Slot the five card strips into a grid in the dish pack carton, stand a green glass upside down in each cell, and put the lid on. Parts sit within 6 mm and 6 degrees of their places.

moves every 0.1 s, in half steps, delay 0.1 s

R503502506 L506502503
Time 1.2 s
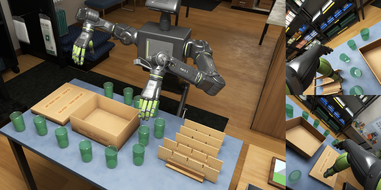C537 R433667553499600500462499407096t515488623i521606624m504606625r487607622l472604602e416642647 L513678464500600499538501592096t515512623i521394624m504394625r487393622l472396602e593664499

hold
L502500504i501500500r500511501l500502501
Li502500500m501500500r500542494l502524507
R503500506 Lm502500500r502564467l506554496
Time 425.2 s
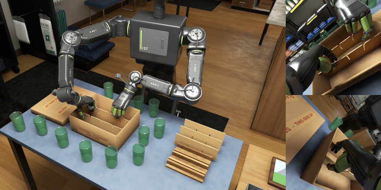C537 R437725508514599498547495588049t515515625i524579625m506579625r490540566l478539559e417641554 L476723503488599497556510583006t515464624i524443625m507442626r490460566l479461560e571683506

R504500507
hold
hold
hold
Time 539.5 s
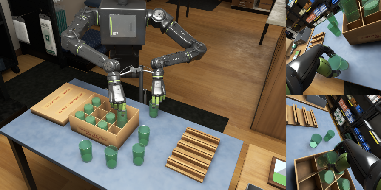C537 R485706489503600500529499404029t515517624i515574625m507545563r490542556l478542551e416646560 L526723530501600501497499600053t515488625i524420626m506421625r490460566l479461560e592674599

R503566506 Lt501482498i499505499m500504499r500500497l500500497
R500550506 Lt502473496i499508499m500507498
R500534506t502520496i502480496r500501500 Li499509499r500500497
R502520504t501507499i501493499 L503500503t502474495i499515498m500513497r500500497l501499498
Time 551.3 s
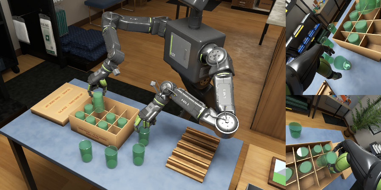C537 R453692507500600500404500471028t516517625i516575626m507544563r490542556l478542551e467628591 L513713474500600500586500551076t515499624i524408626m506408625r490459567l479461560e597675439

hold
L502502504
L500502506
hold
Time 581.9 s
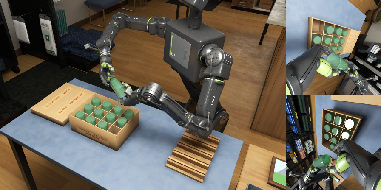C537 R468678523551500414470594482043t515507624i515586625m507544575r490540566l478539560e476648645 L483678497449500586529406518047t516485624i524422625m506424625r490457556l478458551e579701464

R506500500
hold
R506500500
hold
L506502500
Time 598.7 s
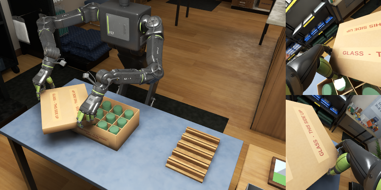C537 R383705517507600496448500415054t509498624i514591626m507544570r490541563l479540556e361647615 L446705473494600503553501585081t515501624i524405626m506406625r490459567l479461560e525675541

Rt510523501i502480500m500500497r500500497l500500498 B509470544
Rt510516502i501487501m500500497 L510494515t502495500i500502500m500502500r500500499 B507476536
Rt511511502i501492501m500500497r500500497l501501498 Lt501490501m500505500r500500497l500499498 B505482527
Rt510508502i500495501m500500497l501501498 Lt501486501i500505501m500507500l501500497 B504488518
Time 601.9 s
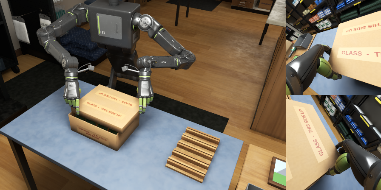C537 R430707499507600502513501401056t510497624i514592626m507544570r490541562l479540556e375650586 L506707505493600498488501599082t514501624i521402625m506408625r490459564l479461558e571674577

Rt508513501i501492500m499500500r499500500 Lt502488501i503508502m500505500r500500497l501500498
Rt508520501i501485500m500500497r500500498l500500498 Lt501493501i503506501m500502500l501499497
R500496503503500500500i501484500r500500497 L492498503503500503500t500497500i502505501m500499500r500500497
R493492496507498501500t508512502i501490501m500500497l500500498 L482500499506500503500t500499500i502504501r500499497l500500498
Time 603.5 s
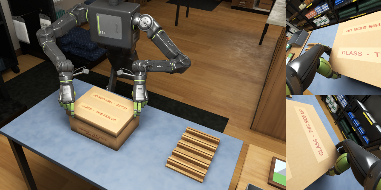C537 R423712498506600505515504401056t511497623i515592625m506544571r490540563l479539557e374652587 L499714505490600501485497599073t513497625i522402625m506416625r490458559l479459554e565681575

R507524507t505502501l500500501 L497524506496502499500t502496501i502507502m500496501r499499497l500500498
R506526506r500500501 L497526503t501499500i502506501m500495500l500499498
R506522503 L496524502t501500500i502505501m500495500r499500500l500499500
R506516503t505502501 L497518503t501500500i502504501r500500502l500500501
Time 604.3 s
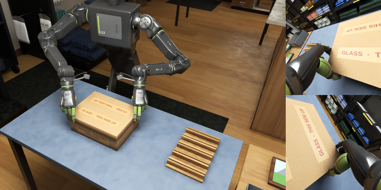C537 R423718498506600504515503401057t510496624i515593625m506544572r490540564l478539558e375655587 L500720505491600499486500599081t513501624i522401625m507408625r490459560l479460555e565683577

Lt502497501
Lt502498501i501503501
R502498507t505502501i500501500l500500501 L499504507t501499500i500501501m501500500
R500498506t505499501i500504500 L503504508t500501500i500499501m501499500
R494496503t505497501i500507500m500500501r500500501 L507502510t500503500i500498500m501497500
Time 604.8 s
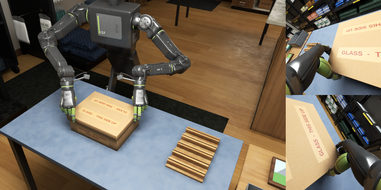C537 R423718498506600504515503401057t510496624i515593625m506544573r490540565l478539558e375655587 L500720505491600499486500599081t513501624i522401625m506408625r490459561l479460556e566683577

R489494503t504496501i500507500l501500501 L513498510t500505500i500497500m500494500
R482472502t504498500 L519476509t500506500i501496500m500491500r500500501l500500501
R476444499t502499500 L524446512t501504500r500500502l500500502
R473420499 L527420512i501502500r500501503l500501502
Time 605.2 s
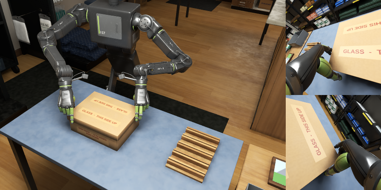C537 R420714496506600504515503401065t515492624i514602625m506544574r491540566l479539560e373652587 L503717506491600499487499599094t513507624i523396625m507401625r490459562l479460556e570678578

R473408499 L530408512t501500500r500501503l500501502
R476416499t499500500 L526418511t501500500r500500502e499470475
R483438500499500499500 L519438509r500500502l501500501
R489464503 L512464508l501500501
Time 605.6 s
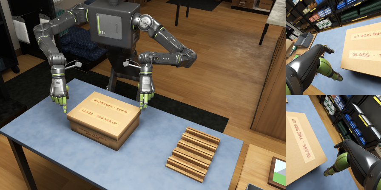C537 R415698495506600504515503401066t516492624i514602625m506544574r491540566l479539560e371645588 L508700508491600499487500599092t514508624i523402627m507398625r490460565l478461558e574671577

hold
L503500503
hold
hold
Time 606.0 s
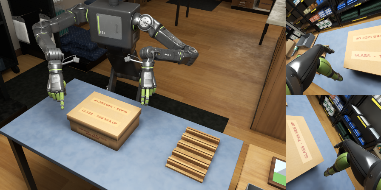C537 R414693494506600503515502401066t515492624i514602625m506544574r491540566l479539560e370643588 L509696508491600499487499599092t515508624i523403627m507398625r490460566l479461559e575668577

hold
R499500507
R496500507 L500502506
R493500507
R496500507
hold
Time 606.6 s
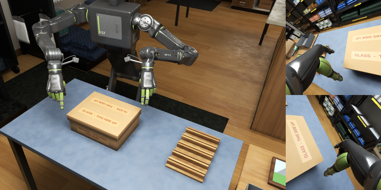C537 R413693494506600503515502401066t515492624i514602625m506544574r491540566l479539560e369643588 L509696508491600499487499599092t515508624i523403627m507398625r490460566l479461559e574668577

hold
hold
hold
hold
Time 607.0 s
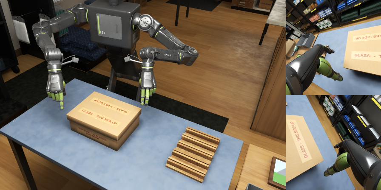C537 R413693494506600503515502401066t515492624i514602625m506544574r491540566l479539560e369643588 L509696508491600499487499599092t515508624i523403627m507398625r490460566l479461559e574668577

hold
hold
hold
hold
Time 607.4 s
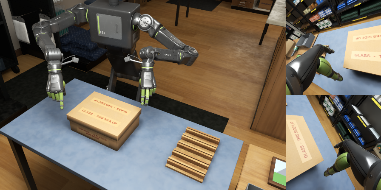C537 R413693494506600503515502401066t515492624i514602625m506544574r491540566l479539560e369643588 L509696508491600499487499599092t515508624i523403627m507398625r490460566l479461559e574668577

done
